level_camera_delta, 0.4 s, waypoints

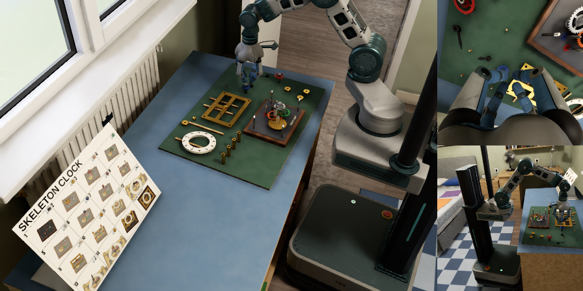R 115 1032 1460, 0 100 -1, -67 0 -74, 18, tips 0 -18 158, 19 0 157, 0 19 157, -18 0 158. Base. Camera 1139, 0 70 72, 100 0 0

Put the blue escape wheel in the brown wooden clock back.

R483505519501499501499t500500500i499500500m500500500r500500500 B500500500
